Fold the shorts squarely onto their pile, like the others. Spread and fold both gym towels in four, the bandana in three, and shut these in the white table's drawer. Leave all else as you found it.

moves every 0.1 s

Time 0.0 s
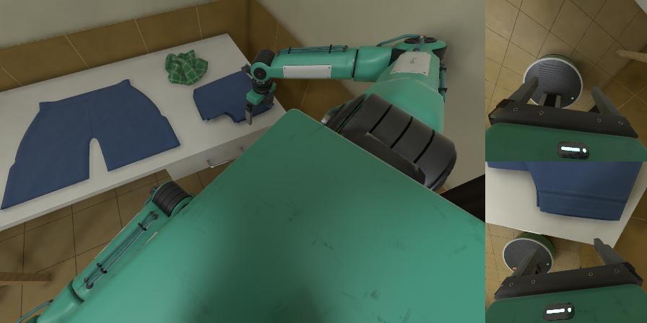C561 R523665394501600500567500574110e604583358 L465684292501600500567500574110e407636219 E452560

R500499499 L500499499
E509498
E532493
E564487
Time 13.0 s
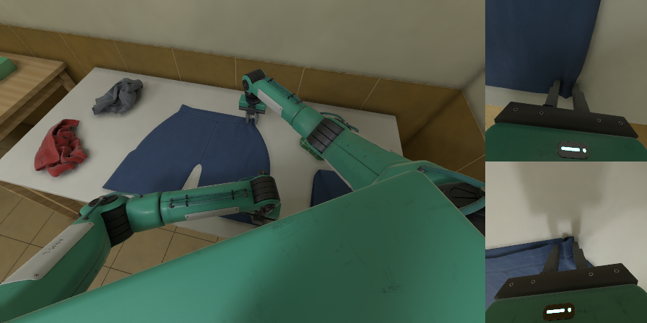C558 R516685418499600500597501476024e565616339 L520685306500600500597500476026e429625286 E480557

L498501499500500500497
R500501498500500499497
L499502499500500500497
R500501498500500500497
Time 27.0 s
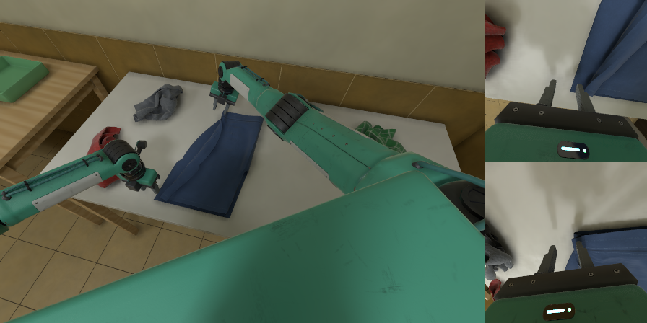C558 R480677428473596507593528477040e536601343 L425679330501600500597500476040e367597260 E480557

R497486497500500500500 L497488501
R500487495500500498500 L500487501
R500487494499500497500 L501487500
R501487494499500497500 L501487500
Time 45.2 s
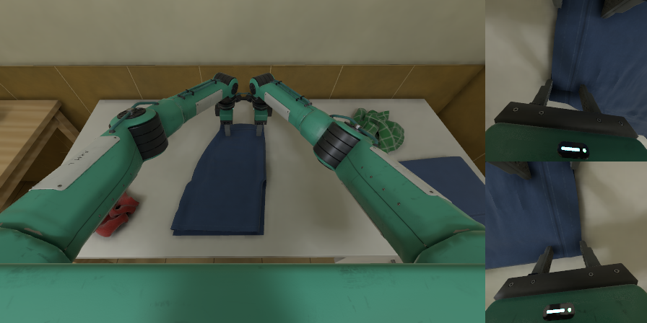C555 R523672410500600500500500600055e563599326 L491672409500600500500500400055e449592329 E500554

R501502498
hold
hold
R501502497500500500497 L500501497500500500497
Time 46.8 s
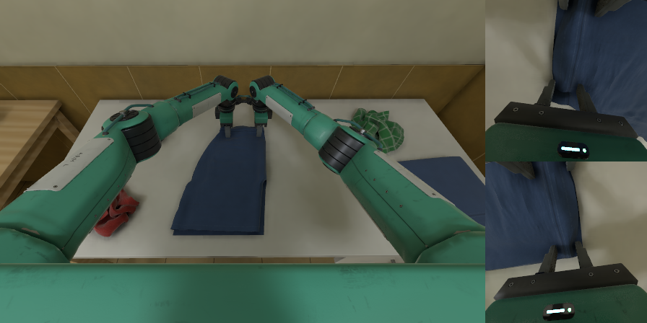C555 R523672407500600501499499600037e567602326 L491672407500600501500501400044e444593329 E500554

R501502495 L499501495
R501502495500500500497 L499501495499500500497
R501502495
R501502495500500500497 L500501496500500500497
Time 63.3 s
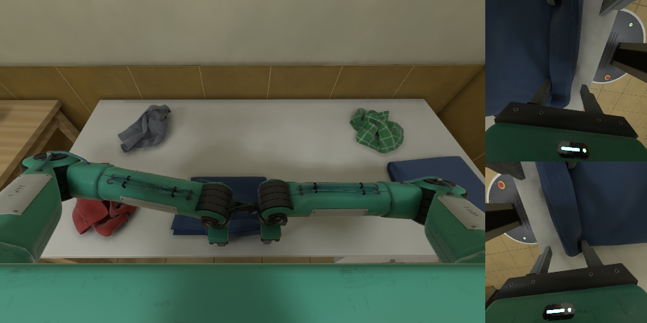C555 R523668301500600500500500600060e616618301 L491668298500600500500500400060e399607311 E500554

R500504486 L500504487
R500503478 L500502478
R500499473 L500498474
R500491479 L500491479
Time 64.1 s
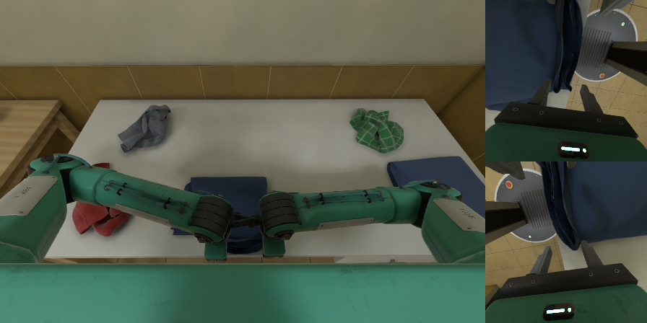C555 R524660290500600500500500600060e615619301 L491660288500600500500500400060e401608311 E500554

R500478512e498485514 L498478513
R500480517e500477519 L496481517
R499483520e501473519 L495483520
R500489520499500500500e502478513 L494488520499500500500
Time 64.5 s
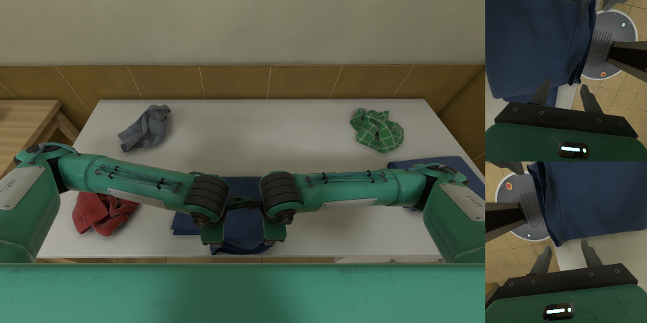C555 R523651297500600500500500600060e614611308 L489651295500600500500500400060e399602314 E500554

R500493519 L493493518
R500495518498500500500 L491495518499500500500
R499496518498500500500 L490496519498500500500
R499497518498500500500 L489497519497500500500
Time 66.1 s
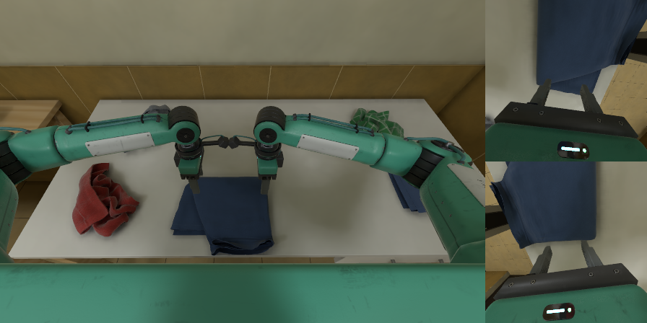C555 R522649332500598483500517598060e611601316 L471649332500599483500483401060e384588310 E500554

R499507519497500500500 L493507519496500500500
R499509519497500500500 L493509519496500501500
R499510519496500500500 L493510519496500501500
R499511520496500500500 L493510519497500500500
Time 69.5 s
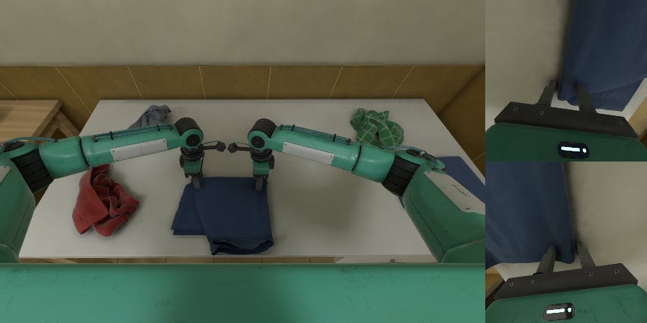C555 R520672345500598482499518598043e604609315 L467672345500598482500482402043e388597310 E500554

R500502496497500500497 L500501497498500500497
R500502494495500500500 L500501495495500500500
R500502494494500500497 L501501494494500500497
R500503492494500500500 L501502492494500500500
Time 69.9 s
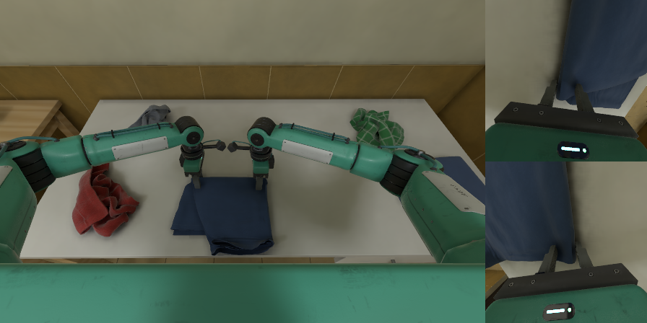C555 R520672343500597476500524597038e603609315 L467672344500597476500476403037e389597310 E500554

R500503493494500500497 L501502493494500500497
R500504492493500500500 L500503492493501500500
R500504492493500500497 L500503493493501500497
R500504491493500500500e495501501 L500503492493500500500
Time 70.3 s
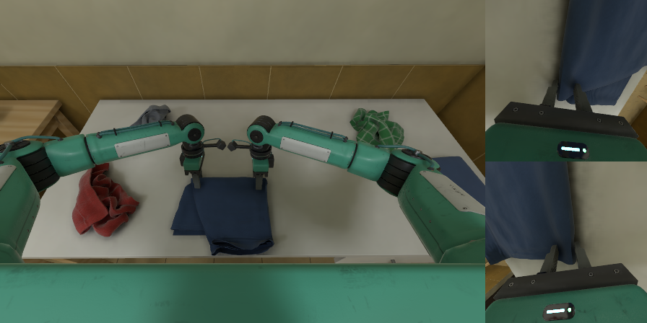C555 R520671343500595469500531595033e602609315 L467672343500595469500469405033e390597311 E500554

R501504492492500500497 L500503493493500500497
R501505492492500500500 L500504492493500500500
R500505493493500500497 L501504493493500500497
R500505492493500500500 L501504492493500500500
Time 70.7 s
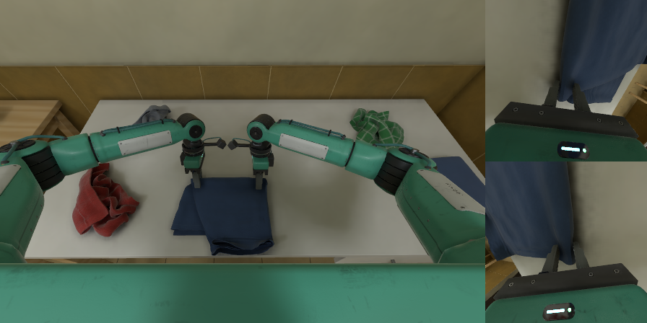C555 R520671342500593462500538593029e600609316 L467672343500592462500462408028e392598312 E500554

R500505492494500500497 L501504493495500500497
hold
R501505493498500500497 L500504494498500500497
hold
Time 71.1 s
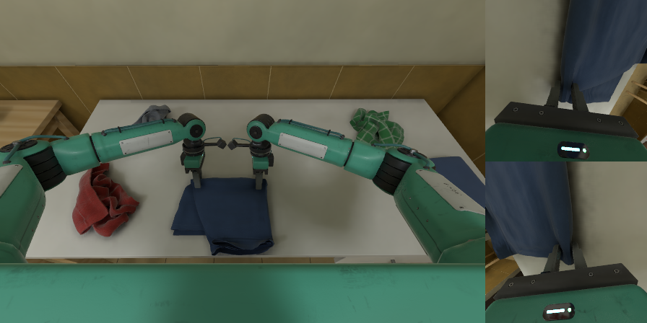C555 R520671342500592460500540592024e599609316 L467672342500592460500460408023e393598312 E500554

R501505494498500500497 L500504495498500500497
R501505494498500500493 L500504495498500500493
hold
R500504496498500500493 L500503497499500500493
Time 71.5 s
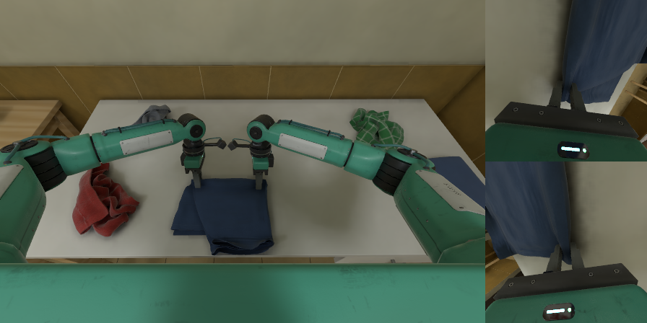C555 R520672341500591459500541591013e599610316 L467672342500591459500459409011e393598312 E500554

hold
R501503497499500500495 L500502497500500500496
hold
hold
hold
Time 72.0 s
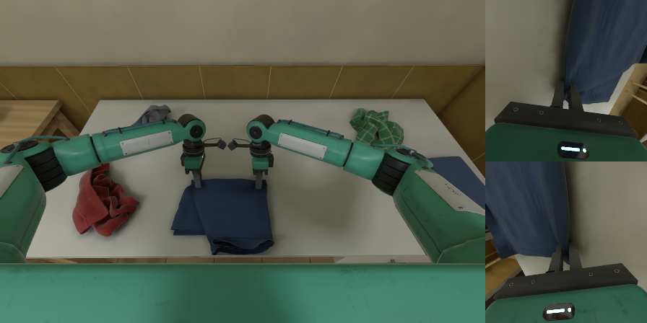C555 R520672341500591458500542591012e599610316 L467672342501591459500459409010e393599312 E500554

R501494497504500500496 L500493497503500501497
R501485496508500500500 L500483496507500501500
R501480496509500500500 L499478496509500500500
R501477496509500500497 L500476496509500500500
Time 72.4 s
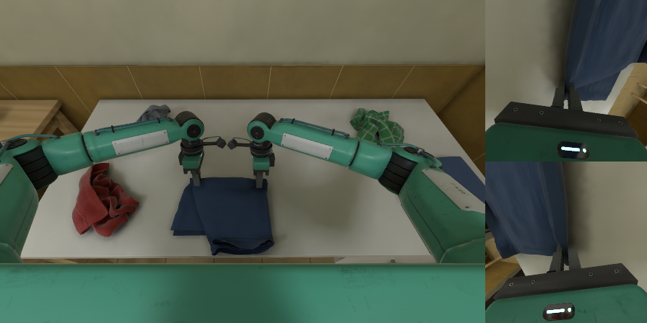C555 R520666340500594466500534594009e603608316 L467666340500594467500467406008e389596310 E500554

R501477496509500500497 L500477495509500500497
R501477495509500500497 L500477495509500500500
R501477494509500500500 L500478494509500500500e490487498
R500478493509500500500 L500478493509500500500
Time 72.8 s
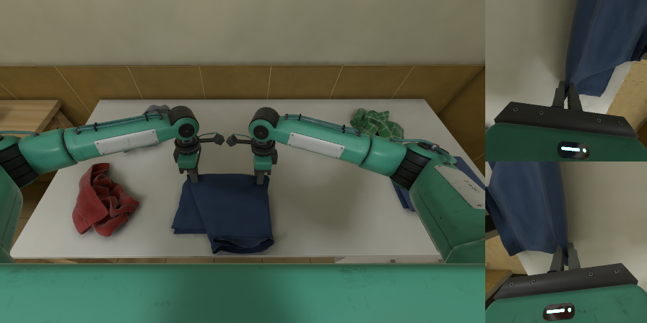C555 R520656338500598480500520598008e607604316 L467656338501598480500480402007e384590309 E500554

R500478493509500500500 L500478492509500501500
R501478493508500500500 L500478492508500501500
R501478492508500500500 L500478492508500500500
R501478492508500500500e504487504 L500478492508500500500
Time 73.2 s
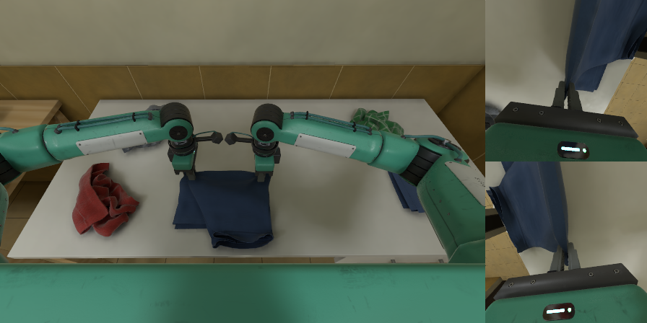C555 R520647335500600493500507600008e610600317 L467647335500600493500493400007e380586307 E500554

R501478493508500500500e503487504 L500478492508500500500
R501478493508499500500 L500477493508500500500
R501478493507499500500 L500478493507500500500
R501477493507500499500 L500478493507500500500
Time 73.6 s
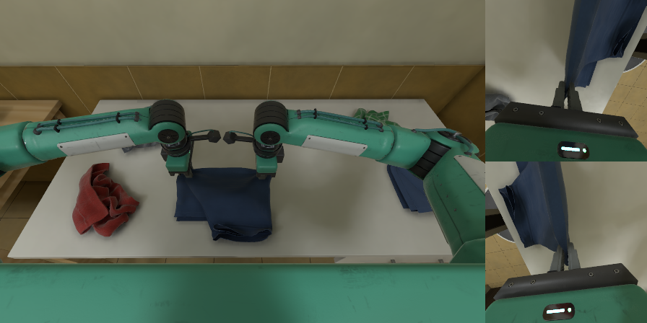C555 R520638333499600505499495600008e612595318 L467637333501600505500505400007e377582306 E500554

R500477493508500499500 L500477493508500501500
R500477493508500500500e501481507 L500477492508500501500
R501478492507500500500e503475508 L500477492507500500500
R501479493506500500500e501478507 L500479493507500500500
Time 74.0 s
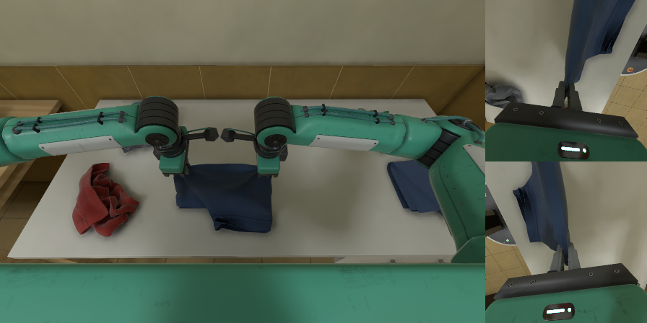C555 R520628330500599517500483599008e612588321 L467628330500599516500516401007e376578306 E500554

R501487495504500500500 L500487495
R501495498
hold
hold
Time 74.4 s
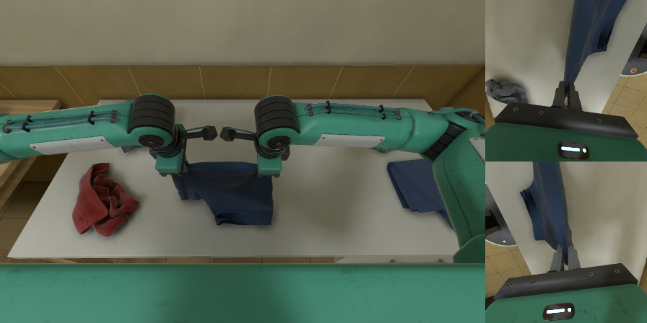C555 R520624329500598520500480598008e612585322 L467624329500598520500520402007e375577306 E500554

L500499499
hold
hold
hold
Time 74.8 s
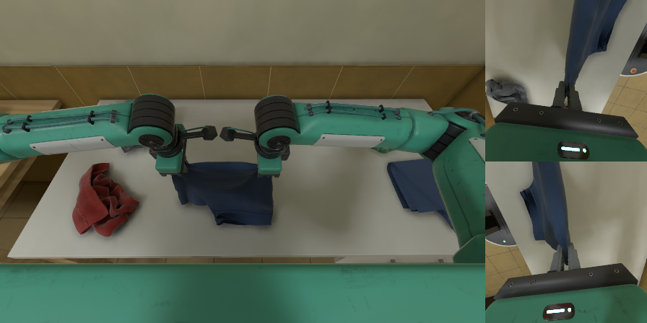C555 R520624329500598520500480598008e612585322 L467624329500598520500520402007e375577306 E500554

hold
hold
hold
hold
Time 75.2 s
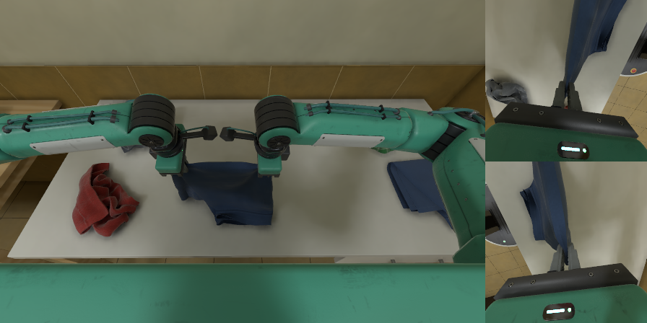C555 R520624329500598520500480598008e612585322 L467624329500598520500520402007e375577306 E500554

hold
hold
hold
hold
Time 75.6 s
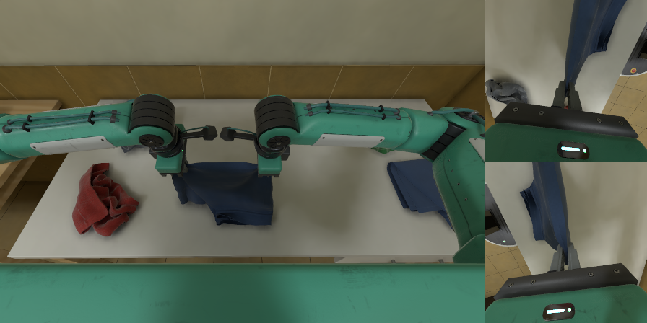C555 R520624329500598520500480598008e612585322 L467624329500598519500519402007e375577306 E500554

hold
hold
hold
hold
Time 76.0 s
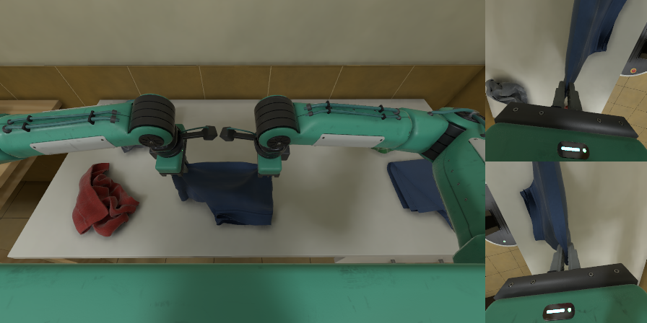C555 R520625329500598520500480598008e612585322 L467624329500598519500519402007e375577306 E500554

hold
hold
hold
hold
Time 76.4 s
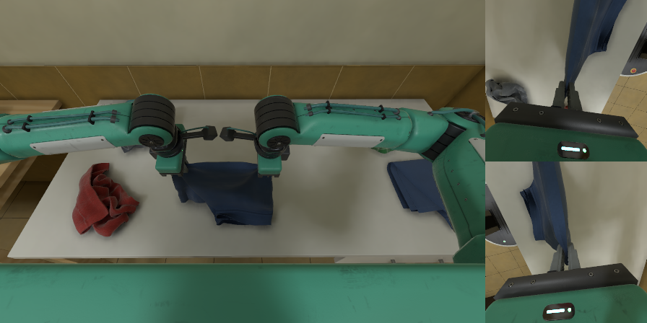C555 R520625329500598520500480598008e612585322 L467624329500598519500519402007e375577306 E500554

hold
hold
hold
hold
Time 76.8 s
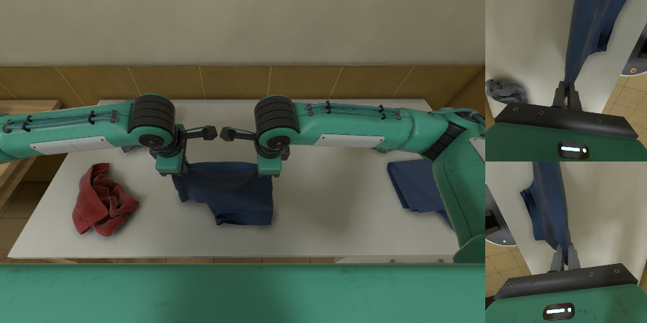C555 R520625329500598520500480598008e612585322 L467624329500598519500519402007e375577306 E500554

hold
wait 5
R501497499 L500497499
R501491499e500493500 L500491499e500490501
R501484499e500485500 L500484499e500483501
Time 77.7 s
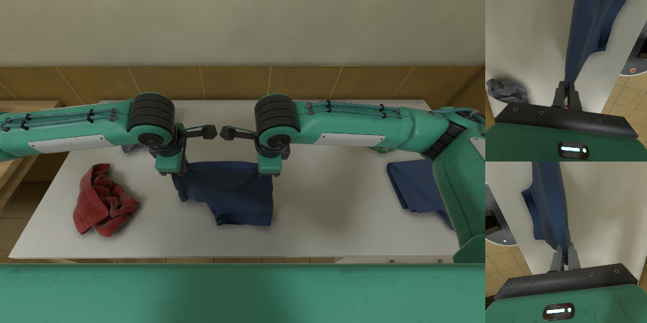C555 R520624329500598520500480598008e612585322 L467624329500598519500519402007e375577306 E500554

R500477498e499480501 L500477499e500480501
R501477498e499480501 L500477498e501481501
R501481499e500482500 L500481499e501483500
R501481499e500482500 L500481499e501482500
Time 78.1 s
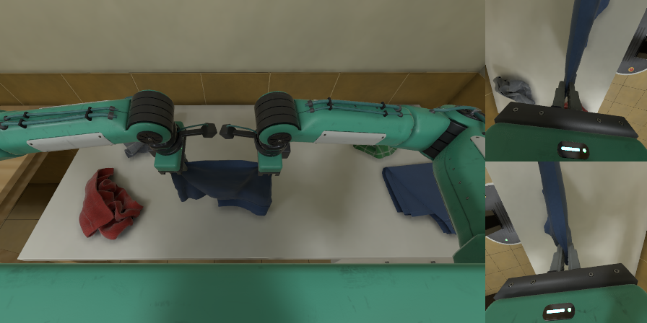C555 R520623329500598520500480598008e612585322 L467623329500598519500519402007e375576306 E500554

R501481499e500482500 L500481499e500482500
R501483499e500483500 L500482499e500483500
R501483499e500484500 L500482499e501484500
R501482499e500484500 L500482499e501483500
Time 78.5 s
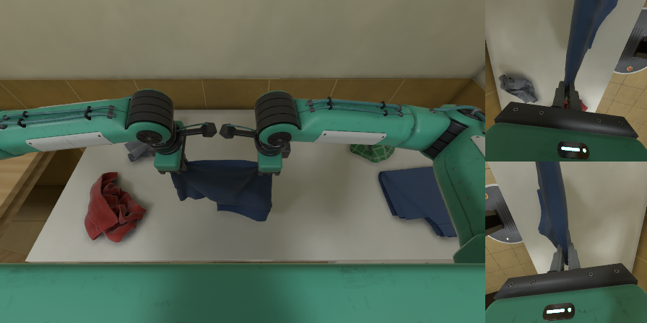C555 R520622329500598520500480598008e612584322 L467622329500598519500519402007e375576306 E500554

R501483498e500484499 L501483498e501484500
R501482498e500482499 L500482498e501482500
R501484499e500482499 L500484499e500482500
R501490499e500488499 L500490499e500488499
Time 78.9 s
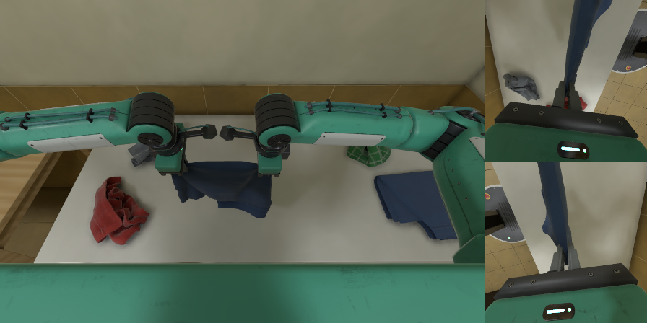C555 R520624329500598520500480598008e612585322 L467624329500598520500520402007e375576306 E500554

R501496499
hold
hold
hold
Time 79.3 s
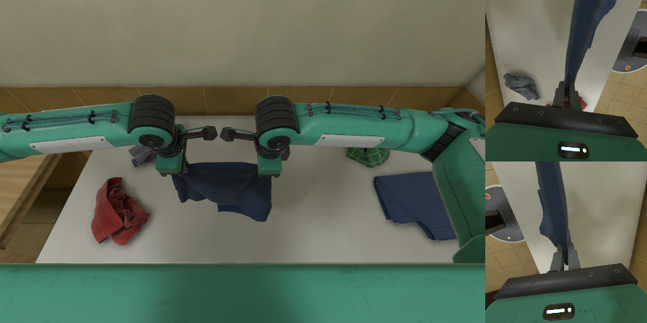C555 R520625329500598520500480598008e612585322 L467625329500598519500519402007e375576306 E500554

hold
hold
hold
R512498500501499500500 L512498497501499500500
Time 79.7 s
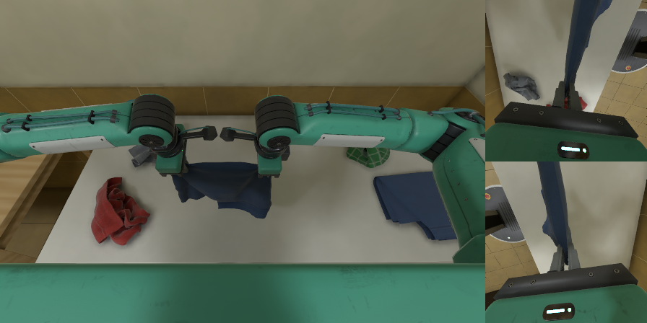C555 R521624329500598520499480598008e612585322 L468624329500598520501520402007e375576306 E500554

R523498501501497500500 L524498496502497500500
R529498501501496500500 L530498495501496501500
R529498500501496500500 L530498494501496501500
R527498500501497500500 L528498494501497500500
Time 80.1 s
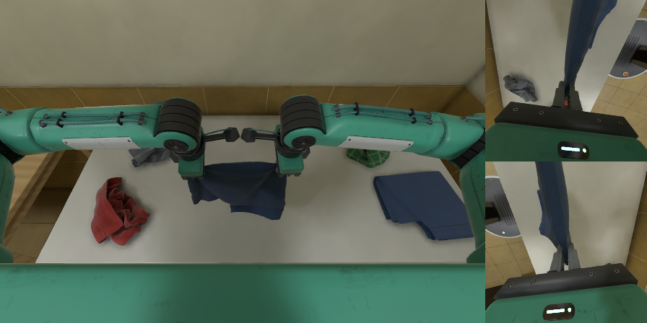C555 R532624330498598521494479598008e623583316 L480624327498598521506521402007e386578315 E500554

R525498500501497500500 L527498495501497500500
R524498501501497500500 L526499495501496500500
R525498501501497500500 L527499495502496500500
R526498501501496500500 L528498494502497500500e531492517
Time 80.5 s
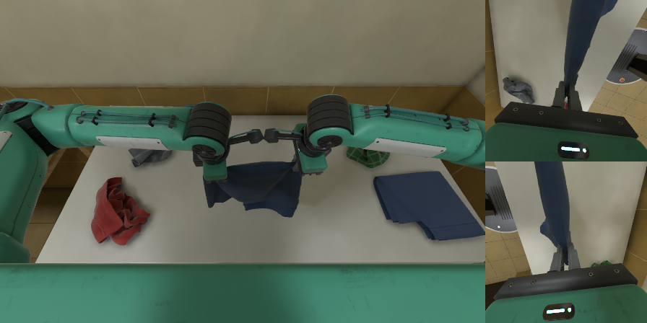C555 R543624331497597522489477597008e635581307 L492624325497597523511523403007e400580322 E500554

R526498501501496500500 L528498494501497500500e531484517
R526498501501497500500 L527498495501496500500e531489514
R525498501501497500500 L527499495501496500500e531488513
R524498501501496500500 L526499495501497500500e531484512
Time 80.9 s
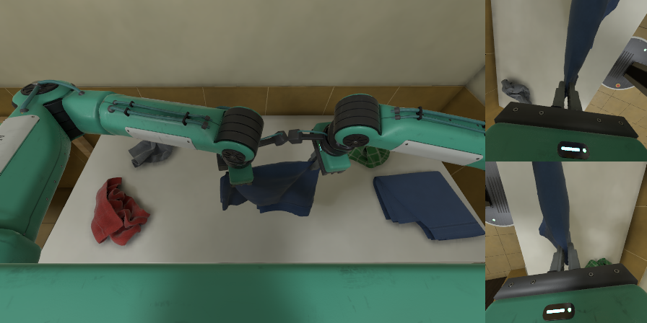C555 R555624332496597523484476596008e645578296 L504624323495597524516524404007e414575329 E500554

R525499501501496500500 L526498495501497500500e531489510
R525498501501497500500 L526498494501497499500e530497507
R525498501501497500500 L526498494501496499500e531501505
R524498501501497500500 L526499495501496500500e533493505
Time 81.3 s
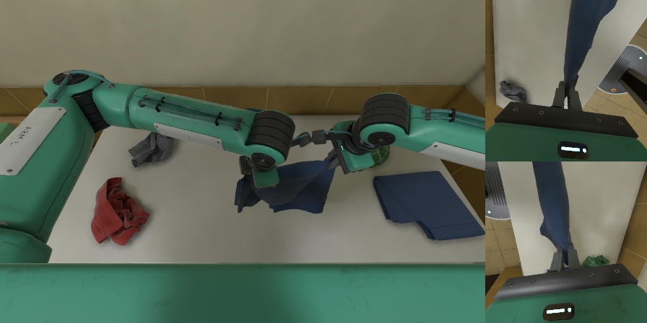C555 R566624333494597524479475595008e654575285 L516624321494597525521525406007e428572333 E500554

R524498501501496500500 L526499495501497500500e532485505
R525498500502496500500 L526498495501497500500e530487504
R525498500502497500500 L526498494501496500500
R524498501501497500500 L526499494501496500500
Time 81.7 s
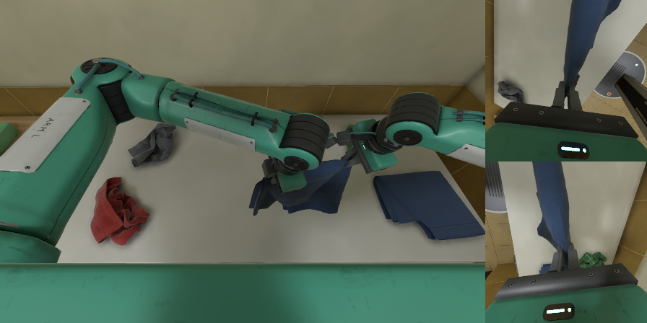C555 R577623334492596526474473593008e660571272 L528624320492596526526527407007e442567335 E500554

R524498501501497500500 L526499495501497499500
R524498501501497500500 L526499495502497499500
R524498501501496499500 L525498494502496500500
R525498501501496500500 L526498494501496500500
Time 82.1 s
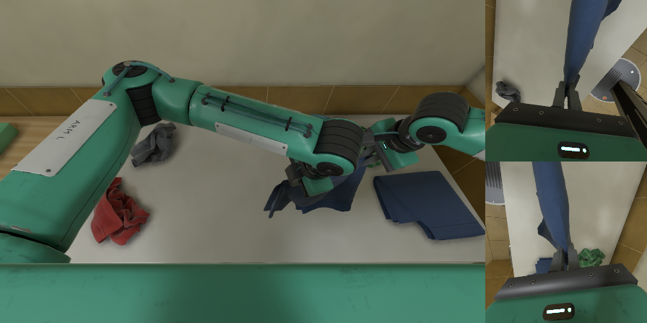C555 R589623335491596526469472591008e664568262 L540624318490596527531529409007e455568334 E500554

R525498501501497500500 L526499495501497500500
R525498501501497500500 L526499495501497500500
R525498501501496500500 L526498495501496499500
R524498501501496500500 L526498495501496499500
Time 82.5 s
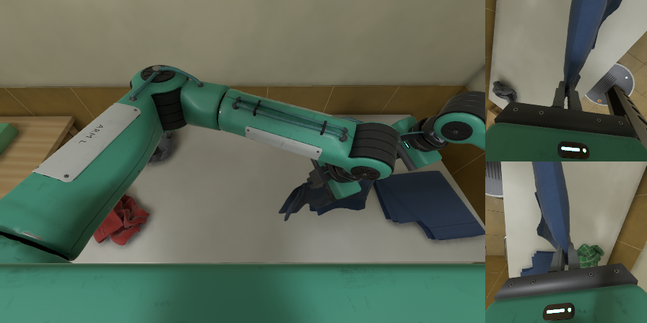C555 R600623336489596527464471589008e666564252 L552624316489596527536529411007e468569332 E500554

R522498501501497500500 L523499495501497500500
R513498500 L514499496501498500500
hold
R498498499 L498498499
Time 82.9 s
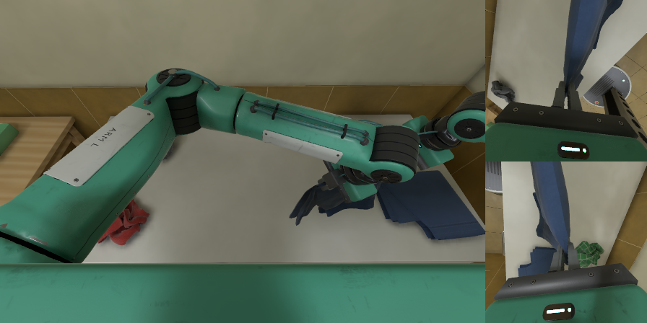C555 R605623336488596527463470588008e667562247 L557624316488595528538530412007e475569330 E500554

hold
hold
hold
hold
